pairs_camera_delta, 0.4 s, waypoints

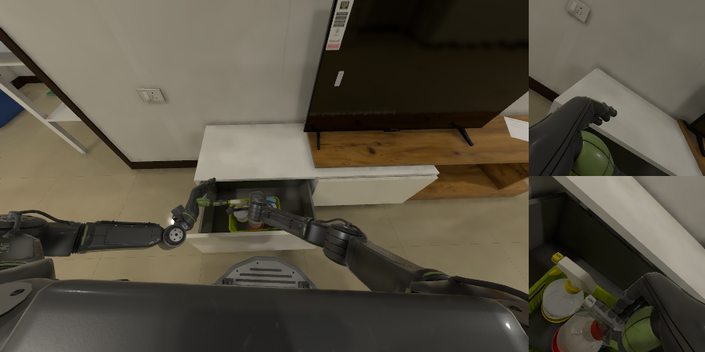R -46 149 850, 0 57 82, -7 -82 57, 14, tips 15 26 125, 19 55 126, 3 55 126, -12 53 122, -28 50 110. L -176 58 688, 79 -22 57, 54 69 -48, 96, tips 15 10 123, 21 -104 125, 4 -105 125, -12 -105 122, -28 -103 103. Base. Camera 1138, 0 -57 -82

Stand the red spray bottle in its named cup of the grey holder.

R: position x=+0 y=+13 z=+16 rotation rx=+0.0 ry=-0.2 rz=-0.2 grip=-14 thumb thumb_x=+3 thumb_y=+24 thumb_z=-7 index index_x=+1 index_y=-18 index_z=-8 middle middle_x=+1 middle_y=-4 middle_z=-1 ring ring_x=+0 ring_y=-1 ring_z=-1 little little_x=+0 little_y=+0 little_z=+0 | L: position x=+1 y=+0 z=+0 thumb thumb_x=+0 thumb_y=+0 thumb_z=+0 index index_x=+1 index_y=-1 index_z=+0 middle middle_x=+0 middle_y=+0 middle_z=+0 ring ring_x=+0 ring_y=+0 ring_z=+0 little little_x=+0 little_y=+0 little_z=+0 | base forward=+0 left=+0 turn_left=+0.0
